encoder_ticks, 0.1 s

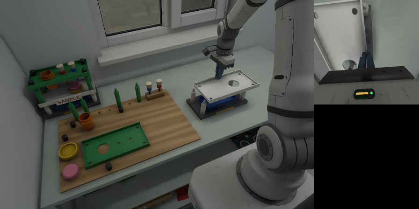R joints 19 27 112 0 41 -109, 520 -157 136, 0 0 -100, 100 0 0, 3. Torso joints 503. Base. Camera -70 375 674, 68 -25 -69, -38 -92 -5
2262,2354,3322,2047,2517,810,3,503,0,0,2048

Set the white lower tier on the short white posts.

2241,2369,3304,2053,2508,827,0,503,0,0,2048
